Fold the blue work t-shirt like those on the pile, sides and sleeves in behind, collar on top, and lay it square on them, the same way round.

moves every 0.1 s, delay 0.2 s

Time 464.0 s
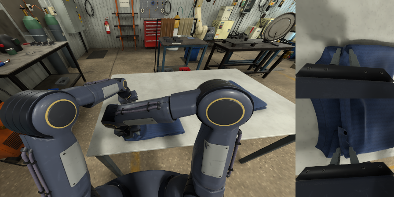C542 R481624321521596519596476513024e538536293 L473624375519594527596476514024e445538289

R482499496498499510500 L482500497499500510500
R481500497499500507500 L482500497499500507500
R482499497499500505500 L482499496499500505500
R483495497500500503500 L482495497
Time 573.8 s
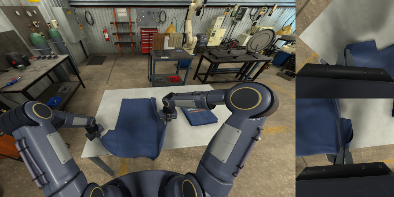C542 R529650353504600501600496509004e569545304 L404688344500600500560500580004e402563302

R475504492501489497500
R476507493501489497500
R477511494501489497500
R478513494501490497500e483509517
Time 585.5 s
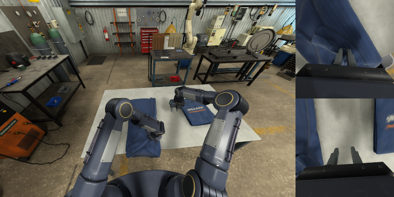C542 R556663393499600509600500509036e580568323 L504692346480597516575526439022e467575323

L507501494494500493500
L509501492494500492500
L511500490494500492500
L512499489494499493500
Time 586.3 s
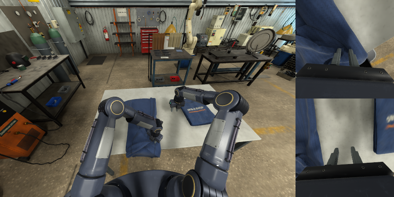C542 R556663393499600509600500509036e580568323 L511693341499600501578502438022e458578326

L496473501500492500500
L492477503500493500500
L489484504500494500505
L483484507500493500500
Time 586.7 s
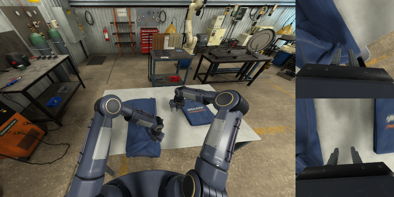C542 R556663393499600509600500509036e580568323 L512683339500600500584500446022e455571323

L477480510500491500509e476490495
L469479512500490500500
L464480515500489500504
L461483517500489500500
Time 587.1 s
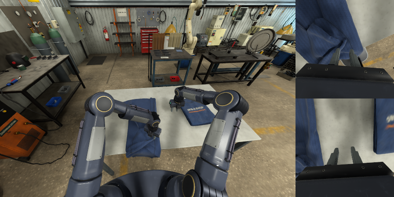C542 R556663393499600509600500509036e580568323 L504675343500600500590500456031e446565320

L459485518500490500500
L459489518500490500500
L458491519501489500500
L457492519502489500500
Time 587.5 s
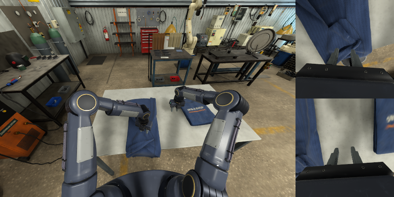C542 R556663393499600509600500509036e581568322 L488668351500600500595500470035e434561316

L457492519503490500500e475498492
L458494519503490500500
L458495518502491500500
L458495518502492500500
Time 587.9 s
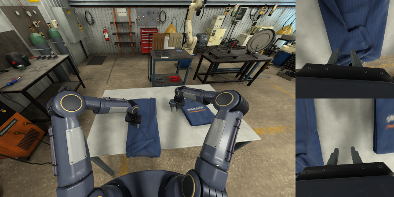C542 R556663393499600509600500509036e581568323 L472665358500600503599500484035e426560313

L457495519502492500500
L457497519502492500500
L459498519502492500500
L462498517502493500500
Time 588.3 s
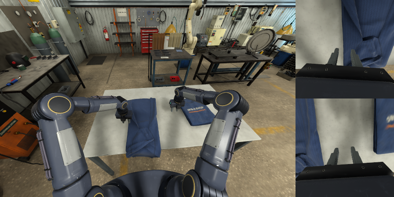C542 R556663393499600509600500509036e581568323 L452664368500600506600500498035e416561309

L467498514502495500500
L475498511501496500500
L483499507501497501500
L491500503
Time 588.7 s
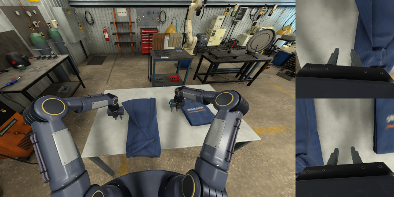C542 R556663393499600509600500509036e581568322 L438663374500600508600500507035e412562309

hold
hold
hold
hold
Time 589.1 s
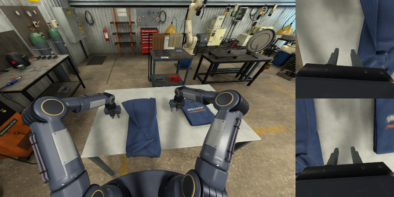C542 R556663393499600509600500509036e581568322 L433663376499600509600500509035e411563309

hold
L501499499
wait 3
B503500500
B510500500
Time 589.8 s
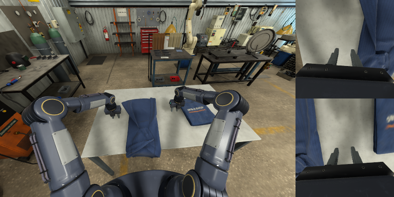C542 R556663393499600509600500509036e581568323 L434663377499600509600500509035e411563309

B521499500
B533498500
B544498500
B551498500
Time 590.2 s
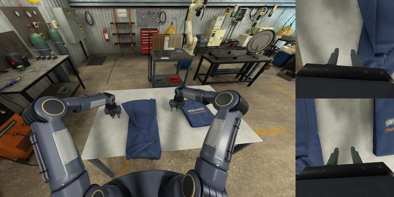C541 R556663394499600509600500509036e581568322 L434663377499600509600500509035e411563308

B557498500
B559497501
B561497501
B562497500
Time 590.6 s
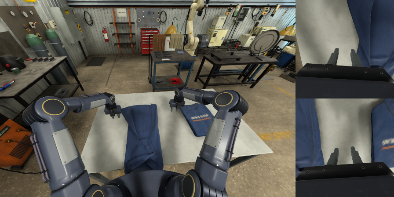C542 R556663394499600509600500509036e581568320 L434663377499600509600500509035e411563306

B559498500
B552498500
B545498500
B537498500
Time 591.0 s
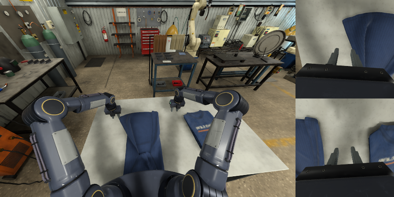C542 R556663393499600508600500509036e581568321 L434663376499600509600500509035e411563308

R500499498 B527499500
B515500500
hold
hold
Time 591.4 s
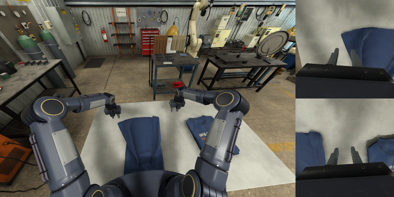C542 R556663392499600508600500509036e581567321 L434663376499600509600500509035e411563307

hold
hold
hold
hold
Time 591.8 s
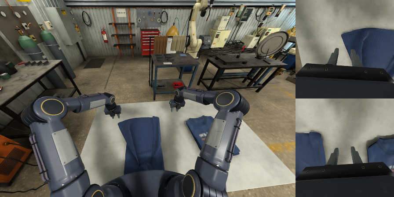C542 R556663393499600509600500509036e581567322 L434663377499600509600500509035e411563309

hold
R494501499 L500502500500499500500
R487504500499500500500 L500506501499497500500
R479507500499501500500 L500510502499496500500
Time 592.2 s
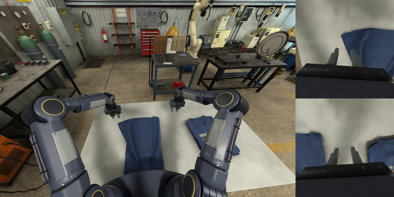C542 R556663393499600509600500509036e581568322 L434663377499600509600500509035e411563309

R473509500499501500500 L500514502499495499503
R467512500498501500500 L499516502498493499500
R462513501498501500503 L499519503498492499500
R461513501498502499500 L500519504498492500500
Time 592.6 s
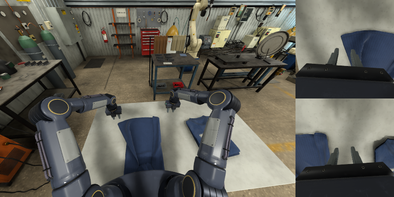C542 R544667394499600506600501508036e574571328 L434669378499600506598500518036e412567313

R460514500498502499500 L500519504498492500500
R460514501498501500500 L500519503498492499500
R461514501498501500500 L501519503498492499500
R466512501498501500500e478518512 L500517503499493500500
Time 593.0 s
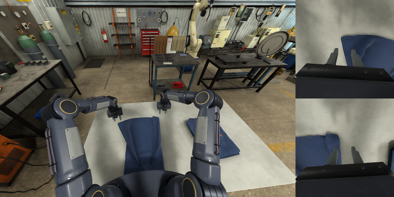C542 R527674395500600503600500506039e563576334 L434678380499600503596500529038e414573318

R470510500e481517510 L501514503499494500503
R478507500499501500500 L501510502499495499500
R484505499 L501507501499496499500
R492502499
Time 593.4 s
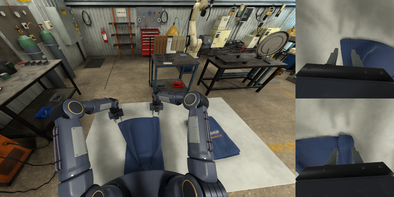C542 R516678395500600501600500505039e556581338 L434684381500600501593500538038e415577320

L500500499500500500503
L500499499
hold
hold
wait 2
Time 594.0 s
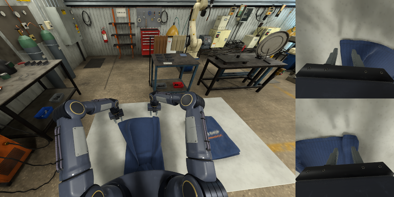C542 R513679395500600500600500504039e553583339 L434685382500600500592500540041e415579321

hold
hold
R501500499
hold
R501499499
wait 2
R501504509 L497502500500494500497
R502510518 L494506500500489500500
R501517514 L495509500500491500500
R501520504 L499511499
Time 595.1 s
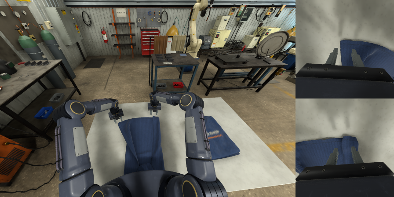C542 R513681399500600500600500504039e551587341 L433687382500600500588500547041e415580322

R501522499 L501513499
R501522499 L500514499
R500520500 L500514499
R500517499 L500512499
